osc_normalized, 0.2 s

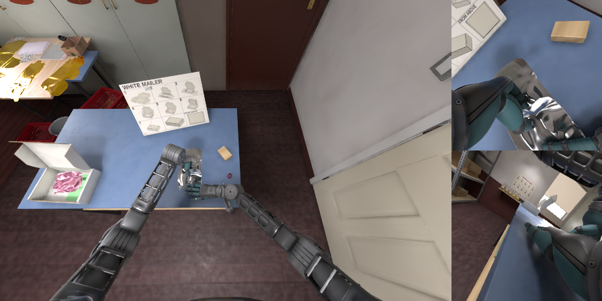R 369 128 732, 5 36 -93, 14 92 36, 30, tips 56 104 75, 27 143 98, 5 154 102, -17 144 98. L 484 200 797, -49 -1 -87, -87 -2 49, 13, tips 15 -24 124, 16 -61 122, 6 -44 74, -10 -40 65. Base. Head 0 64. Camera 222 0 1594, 44 0 -90, 0 -100 0

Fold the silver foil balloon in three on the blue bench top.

[0.000, 0.000, 0.000, 0.000, 0.000, 0.000, 0.70, 0.000, 0.000, 0.000, -0.001, -0.008, 0.012, 0.000, 0.000, 0.000, 0.000, 0.000, 0.000, 0.000, 0.000, 0.000, 0.000, 0.000, 0.000, 0.52, 0.000, 0.000, 0.000, -0.001, -0.028, -0.001, 0.000, 0.000, 0.000, 0.000, 0.000, 0.000, 0.000, 0.000, 0.000, 0.000, 0.000]
